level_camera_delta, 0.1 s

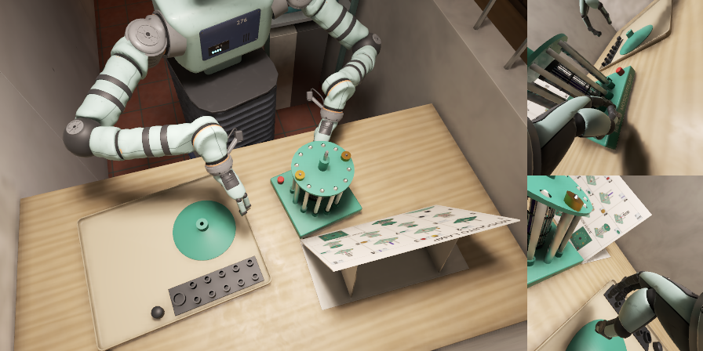R -69 859 380, 0 100 0, 50 0 -86, 45, tips 13 11 105, 20 68 105, 5 68 105. L 161 965 594, -2 100 -5, 29 5 96, 0, tips 28 -66 80, 24 -92 102, 4 -34 54. Base. Camera 1000, 0 89 46, 100 1 0

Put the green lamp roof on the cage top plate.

R458525488501483500501t499500500i500500500m500500500 L501511502505500498500t500500500i498518504m500500500 B500500500
